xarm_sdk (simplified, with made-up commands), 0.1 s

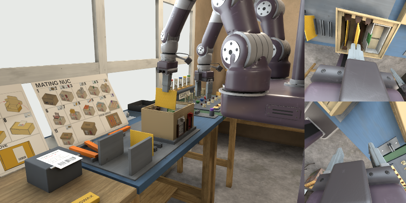R 370 -235 156, 0 0 -100, 90 -43 0, 70. L 436 6 213, 8 0 -100, 8 -100 1, 2. Base. Camera -121 855 379, 58 -78 -21, -80 -60 -1
right.set_servo_cartesian([369.8, -234.9, 155.9, -179.8, 0.0, 64.4])
right.set_gripper_position(635)
left.set_servo_cartesian([435.8, 6.2, 213.2, 179.7, -4.6, 4.5])
left.set_gripper_position(18)
base.move(0.0, 0.0, 0.0)

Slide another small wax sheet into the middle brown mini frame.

right.set_servo_cartesian([370.2, -234.9, 155.7, -179.8, 0.1, 64.4])
left.set_servo_cartesian([435.4, 5.6, 207.3, 180.0, -4.9, 4.5])
left.set_gripper_position(0)
